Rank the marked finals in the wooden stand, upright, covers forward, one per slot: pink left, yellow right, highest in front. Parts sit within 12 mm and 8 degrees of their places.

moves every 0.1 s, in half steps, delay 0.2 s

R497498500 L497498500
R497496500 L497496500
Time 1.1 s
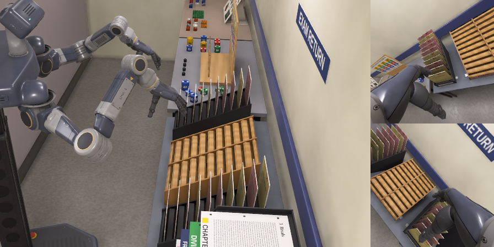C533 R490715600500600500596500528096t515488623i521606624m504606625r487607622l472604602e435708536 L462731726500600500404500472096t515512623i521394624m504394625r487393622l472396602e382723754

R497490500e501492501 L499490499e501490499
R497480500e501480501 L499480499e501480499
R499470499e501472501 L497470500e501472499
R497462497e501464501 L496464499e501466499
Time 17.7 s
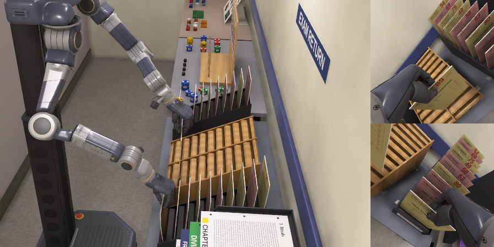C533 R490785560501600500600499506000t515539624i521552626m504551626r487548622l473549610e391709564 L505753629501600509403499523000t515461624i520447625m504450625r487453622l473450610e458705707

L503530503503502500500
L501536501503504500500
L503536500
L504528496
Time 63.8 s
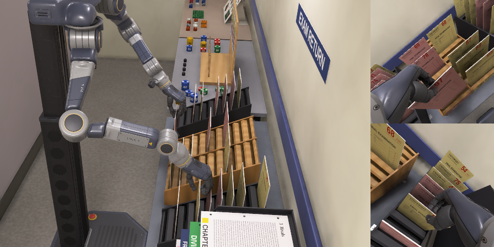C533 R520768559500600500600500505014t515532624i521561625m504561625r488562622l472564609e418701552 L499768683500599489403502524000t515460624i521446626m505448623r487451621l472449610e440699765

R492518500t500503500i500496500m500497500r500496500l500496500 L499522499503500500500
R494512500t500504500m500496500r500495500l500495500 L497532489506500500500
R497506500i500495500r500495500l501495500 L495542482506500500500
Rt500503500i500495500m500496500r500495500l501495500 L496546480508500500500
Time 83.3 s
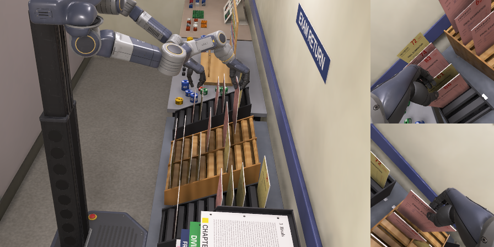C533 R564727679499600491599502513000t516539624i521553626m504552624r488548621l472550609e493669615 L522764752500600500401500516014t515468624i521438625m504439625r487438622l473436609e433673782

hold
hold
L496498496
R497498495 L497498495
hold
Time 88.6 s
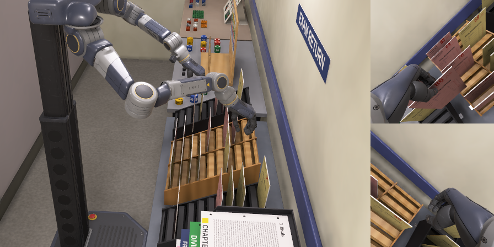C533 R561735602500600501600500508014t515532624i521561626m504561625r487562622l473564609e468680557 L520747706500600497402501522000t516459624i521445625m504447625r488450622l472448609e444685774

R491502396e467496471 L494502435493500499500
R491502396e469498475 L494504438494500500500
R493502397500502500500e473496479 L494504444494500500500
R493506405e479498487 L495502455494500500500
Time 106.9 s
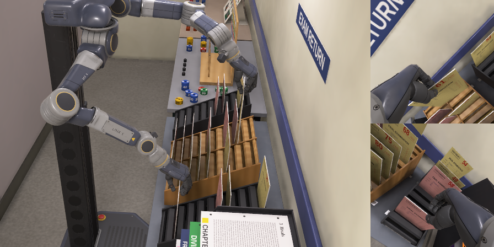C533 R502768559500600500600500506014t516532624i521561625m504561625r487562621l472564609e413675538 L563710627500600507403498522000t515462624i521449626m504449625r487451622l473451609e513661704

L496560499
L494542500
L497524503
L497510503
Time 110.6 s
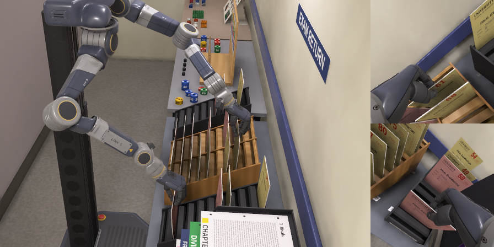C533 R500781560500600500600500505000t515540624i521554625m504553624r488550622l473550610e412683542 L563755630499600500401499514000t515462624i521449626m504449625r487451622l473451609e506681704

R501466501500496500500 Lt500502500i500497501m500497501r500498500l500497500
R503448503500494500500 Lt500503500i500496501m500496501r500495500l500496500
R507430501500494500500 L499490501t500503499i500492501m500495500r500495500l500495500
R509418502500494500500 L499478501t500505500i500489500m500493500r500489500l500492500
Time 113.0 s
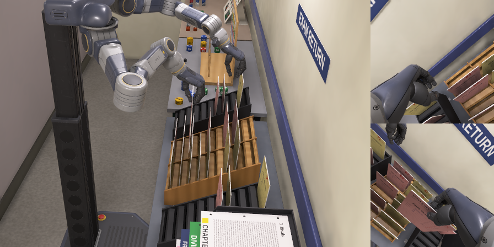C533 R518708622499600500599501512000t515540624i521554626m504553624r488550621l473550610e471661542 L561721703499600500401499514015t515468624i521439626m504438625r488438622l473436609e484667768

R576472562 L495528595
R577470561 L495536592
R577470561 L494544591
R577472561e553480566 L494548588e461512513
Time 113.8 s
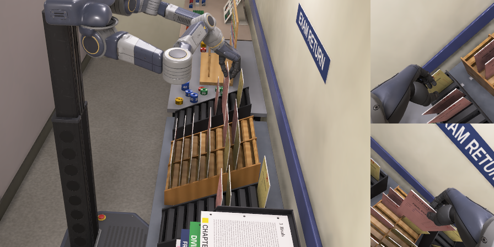C533 R553696651499600500599501512000t515540624i521554626m504553624r488550621l473550610e501653573 L560739743500600500401500515015t515468624i521439626m504438625r488438622l473436609e463672778

R573502560496500499500 L497528521
R568518556496500499500 L498518509
R561538552494500497500
R553554545494500497500 L497500497
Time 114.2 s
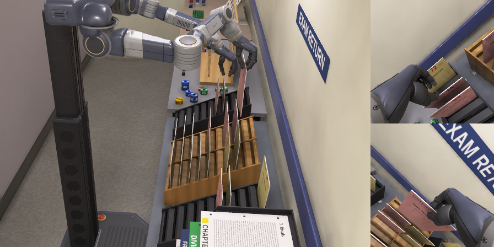C533 R570696665498600497599502512000t515540624i521554626m504553624r488550621l473550610e507651593 L560746749500600500401500515015t515468624i521439626m504438625r488438622l473436609e461675777

R543566539494500497500
R534570531r500499500
R525562523497500497500
R519550515497500497500
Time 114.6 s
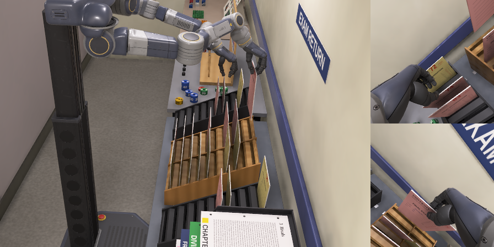C533 R580710675499600493599502512000t515540624i521554626m504553624r487550621l473550610e508657611 L560746749500600500401500515015t515468624i521439626m504438625r488438622l473436609e461676777

R512534508
R504520501
R500506497
R497500497
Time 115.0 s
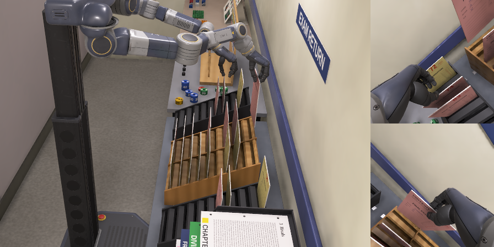C533 R584718678499600491599502512000t515540624i521554626m504553624r487550622l473550610e507661618 L559746749500600500401500515015t515468624i521439626m504438625r488438622l473436609e461676777

hold
L497498497
hold
Rt499510497i500491497
R497498495e500492503 L497498495
R495498493 L497498492
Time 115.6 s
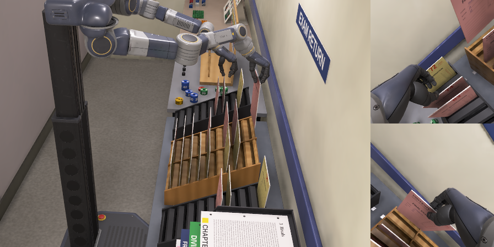C533 R584718678500600491599501512000t515540624i521554626m504553624r487550622l473550610e507661618 L559746749500600500401500515015t515468624i521439626m504438625r488438622l473436609e461676777

R495498493500500500500
R496498496
hold
hold
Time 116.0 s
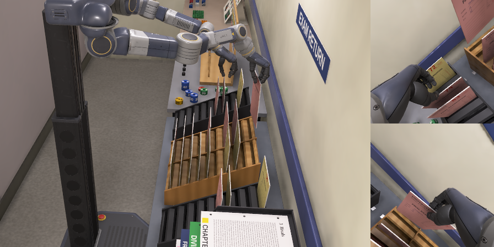C533 R584719678500600491599501512000t515540625i522553626m504553624r487550622l473550610e507660618 L559746748500600500401500515015t515468624i521439626m504438625r488438622l473436609e461676777

R491514498497504500500 L489506498
R486532498497508500500 L480514498
R484540499497508500500 L484522499500502500500
R489538501497506500500 L493524499
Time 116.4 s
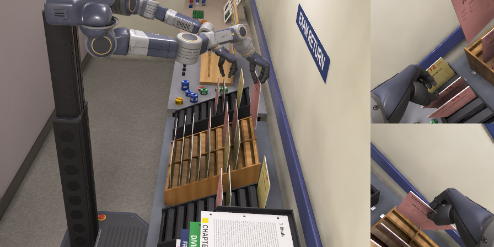C533 R583721678499600490599502510000t515540625i522553626m504553624r487550622l473550610e506661619 L558748748500600500401500515015t515468624i521439626m504438625r488438622l473436609e459677777

R496528504 L497526497
R503518505499502499500t500511496m501499500r500498499 L497524497
R506510508 L494522497
R505510510 L494520497
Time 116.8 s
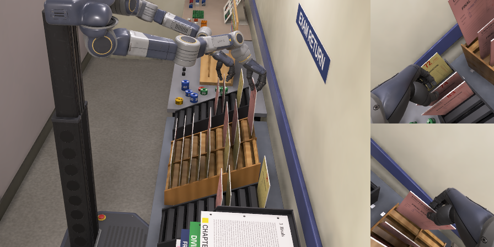C533 R582729679498599489600502506000t515540625i522553626m504553624r487550622l473550610e505664624 L557753749500600500401500516015t515468624i521439626m504438625r488438622l473436609e459680776

R500514503 L494518500
R494520495503500500500 L496518499t500496500i500505499m500503500r500505500l500504500
R492532485506500500500 L497512497t500495500i500506499m500504500r500506500e508502497
R496542478507500498500 L498504496i500506500m500504500r500506500l500504500
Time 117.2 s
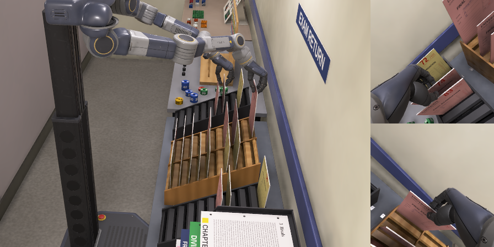C533 R584732681499599488600502506000t515540625i522553626m505553625r487550622l473550610e503666628 L556758749500600500401500516014t515468624i521439626m504439625r488438622l473437609e459683774

R499546475508500500500 Lt500496500i500504500m500504500r500506500l500505500
R496544478511500499500 Lt500496500i500504500m500504500r500506500
R495536482510500498500 Lt500496500i500505500m500504500l500505500
R495526485507500498500 Lt499500500i500501500m500505500
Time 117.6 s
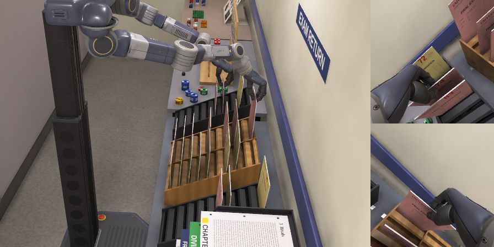C533 R584742677499600494600502506000t515540624i522553626m505553625r487550622l473550610e503672622 L556760749500600500401500516003t515463624i521446625m504444625r488446622l472443609e460682775

R495512490 Lt500497499i500502499m500499500r500503499l500505500
Lt500492497i500503498m500499499
Lt501487496i499506498m500500499
Lt501488496i499506497
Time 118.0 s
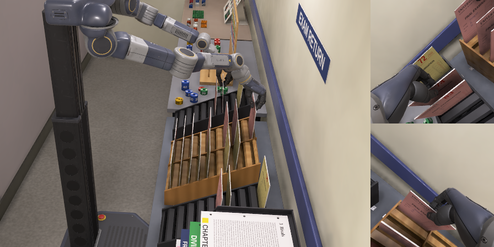C533 R584747675500600499600501506000t515540624i522553626m505553625r487550622l473550610e503674619 L556760749500600500401500516000t515462625i521447626m504447625r488450622l472448609e460682775

Rt501508497i499494498 Li499507497
Rt500503499i500498499m500499500r500499500 L497492497i500508497m500501499r500502499
Rt500499500i500501500m500501500r500501500l500501500 L500484497500502500500
Rt500498500i500502500m500503500r500503500l500503500 L501470499500504500500
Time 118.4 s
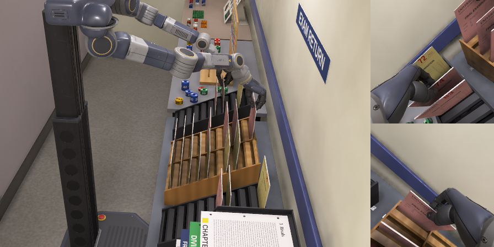C533 R584747675500600498600501506000t515540624i521553626m505553625r487550622l473550610e503674619 L556760749500600500401500516000t516460624i521446625m504447624r487450622l472450609e460682775

Rt500497500i500503500m500504500r500504500l500504500 L503456497501506499500
R497488497t500496500i500504500m500505500r500505500l500505500 L503440497501506499500
R497476497t500495500i500506500m500506500r500508500l501508500 L505430497500506500500e509462514
R497458497r500508500l500509500e509476490 L507422498500506500500e512456513
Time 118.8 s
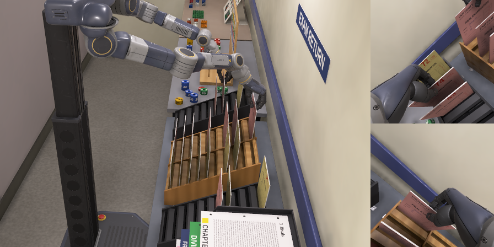C533 R584747675499600498600501506004t515537625i522556626m505556625r487553622l473553609e503674619 L557752749500600500402500519000t516460624i522446626m504447624r487450622l472450609e459678777

R497440495l500508500 L507420495500504500500e512458511
R498430482r501502500 L504426493
R495430469501500501500 L502432489
R493442448 L499436483
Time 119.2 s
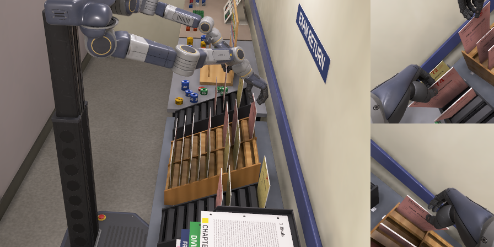C533 R584736674500600498600500506014t515533625i522561626m505561625r487562622l473563609e506668613 L559735748500600500403500523000t516460624i522446626m504447624r487450622l472450609e461669780

R492460428 L497438476e513466504
R492480410 L494440468e513462504
R490494397e488498411 L491438459
R487500392e479500409 L489434452
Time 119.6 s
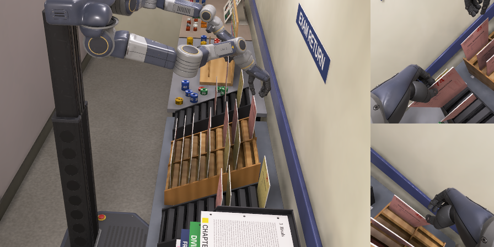C533 R583725662500600499600500506014t515532625i522561626m505561625r488562622l473564609e506665596 L559722745500600500403500523000t516460624i522446626m504447624r487450622l472450609e462661781

R487500392e474504415 L487432448
R487500392e469508421 L486438444
R490500392e463510427 L485446438
R490500392e462504431 L485458430
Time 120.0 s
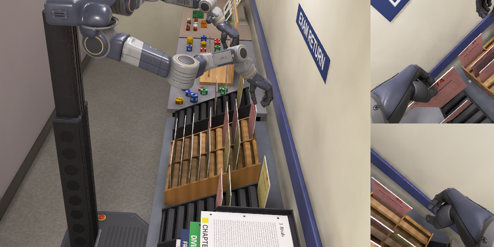C533 R581725638499600499600501506014t515532625i522561626m505561625r488562622l473564609e500666576 L557707734500600500403500523000t516460624i522446626m504447624r487450622l472450609e465653781

R490500392e458504436 L483468423
R488500390e459502441 L483482420
R488500390e459500447 L481494419
R490502392e456504453 L480510423
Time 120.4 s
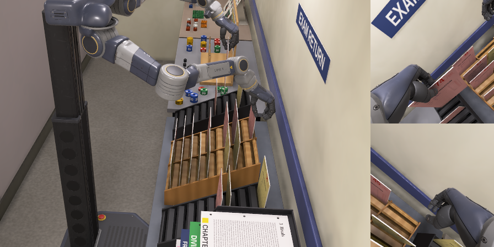C533 R579726614499600499600501506014t515532625i522561626m505561625r488562622l473564609e491667561 L554699718500600500403500523000t516460624i522446626m504447624r487450622l472450609e472647778

R488500393e457506458 L482524430497500500500
R484502395e454506461 L485538438496500502500
R479506401501500499500e456508466 L486548447494502500500
R467514411e451512467 L486560455494502500500
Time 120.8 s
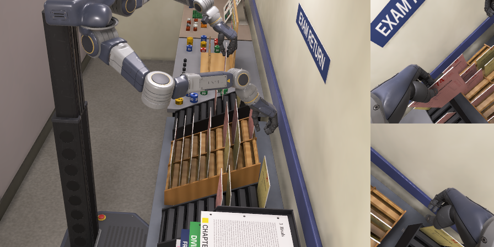C533 R577726589499600499600501506014t515532625i522561626m505561625r488562622l473564609e480668550 L551703702500600499403500523000t516460624i522446626m504447624r487450622l472450609e481649773

R452522422e446514468 L486568458494500500500
R437530433 L488570460493500499500
R426538442 L488568462493500499500
R425544452 L488564465493500499500
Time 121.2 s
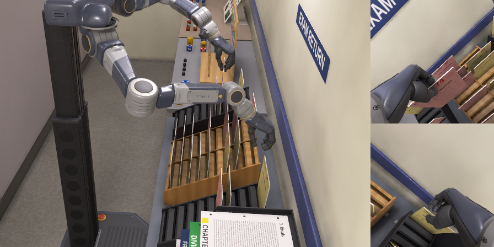C533 R569730570500600500600500506014t515532625i522561626m505561625r488562622l473564609e466671542 L549717691499600495403501523000t516460624i522446626m504447624r487450622l472450609e485660769

R430548459 L490560469494500500500t500490497i499509497m500500501r501503499
R444544469e450520493 L490550475494500500500e506536481
R461538478e469512496 L493538481m500501500
R477528487 L497524489
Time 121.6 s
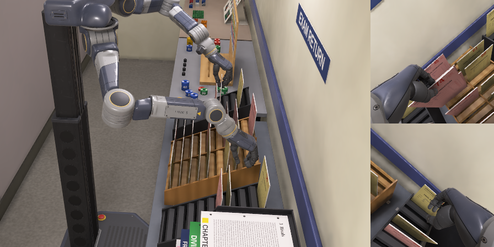C533 R554741559500600500600500506014t515532625i522561626m505561625r488562622l473564609e451677538 L547731683499600490403501523000t516460624i522447626m504447624r487451622l472450609e486670765

R489518498 L497514495
R494508500 L497504497
R497502500
hold
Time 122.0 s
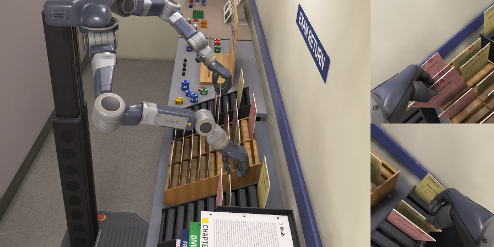C533 R550746557500600500600500506014t515532625i522561626m505561625r488562622l473564609e448679539 L546736680499599489403502523000t515461625i521447626m504447624r488451622l472450609e487673763

hold
hold
hold
R499498504 L499500504
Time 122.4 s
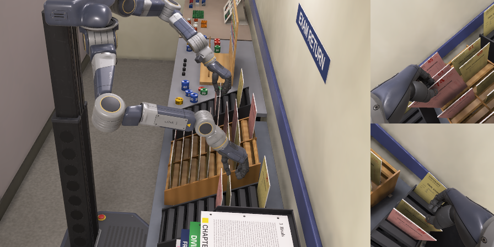C533 R550747557500600500600500506014t515532625i522561626m505561625r488562622l473564609e448679539 L546736680499599489403502523000t515461625i521447626m504447624r488451622l472450609e487673763

R500496506
hold
R497498503 L497498503
hold
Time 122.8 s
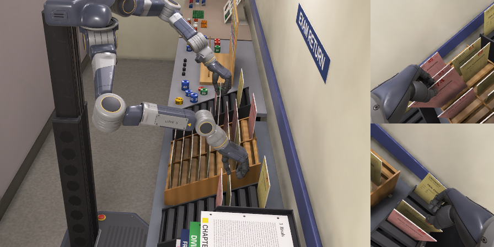C533 R550746557500600500600500506014t515532625i522561626m505561625r488562622l473564609e449679539 L546736681499599489403502523000t515461625i521447626m504447624r488451622l472450609e486673763

hold
R487506502 L493514496497496500500
R479514503500502500500 L488530495497494500500
R483520504 L487536496500494500500
